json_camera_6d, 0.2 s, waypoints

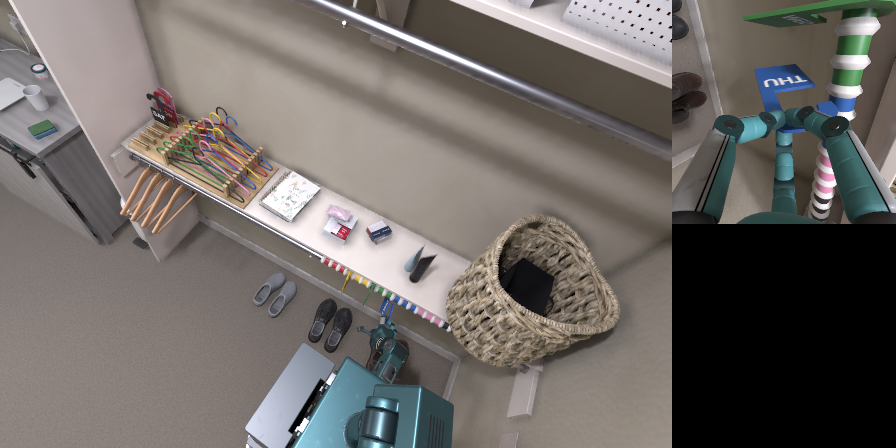R 199 392 1507, 23 -33 92, 77 -51 -38, 2, tips 0 -7 150, 7 4 152, -11 6 155. Base. Camera 2320, 14 -54 -83
{"arm": {"position": [0.199, 0.392, 1.507], "rotation": [-0.593, -0.793, -0.137, 0.772, -0.512, -0.378], "gripper": 0.002, "thumb": [0.000, -0.007, 0.150], "index": [0.007, 0.004, 0.152], "middle": [-0.011, 0.006, 0.155]}, "base": [0.000, 0.000, 0.000]}

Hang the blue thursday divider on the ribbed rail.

{"arm": {"position": [0.216, 0.357, 1.498], "rotation": [-0.577, -0.805, -0.138, 0.784, -0.497, -0.372], "gripper": 0.000, "thumb": [0.000, 0.000, 0.147], "index": [-0.001, -0.001, 0.147], "middle": [0.003, -0.002, 0.146]}, "base": [0.000, 0.000, 0.000]}
